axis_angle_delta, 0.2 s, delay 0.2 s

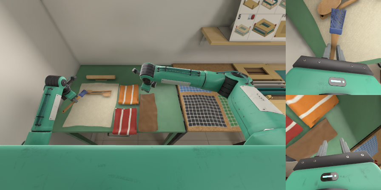R 583 -40 932, 30 -8 -95, 86 -40 31, 44. L 535 480 854, 8 7 -99, -53 -84 -10, 20. Base. Head 0 55. Camera 127 2 1505, 57 0 -82, 0 -100 0

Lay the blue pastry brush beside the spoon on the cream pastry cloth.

right position: 0.0 0.0 0.0
left position: 1.9 -2.3 0.2; rotation: -0.01 -0.01 -1.00 13.6; gripper: 1.6
base: 0.0 0.0 0.0
